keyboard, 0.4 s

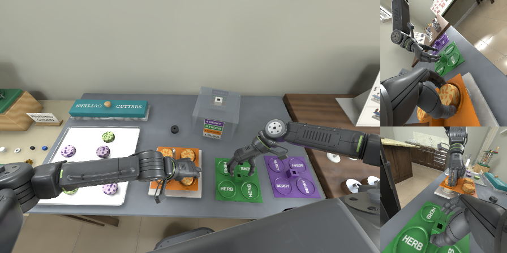R 187 596 227, -3 88 -47, -100 0 6, 53, tips 12 6 104, 20 72 106, 6 72 105, -9 34 55, -18 34 49. L -12 588 211, -3 99 14, -97 0 -24, 43, tips 13 -10 104, 20 -66 105, 5 -66 105, -8 -34 51, -18 -34 47. Base. Camera 655, 0 80 60, 100 0 0

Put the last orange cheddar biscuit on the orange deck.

L> r9 z6 thumb 0 6 0 index 0 -5 0 middle 0 -6 0
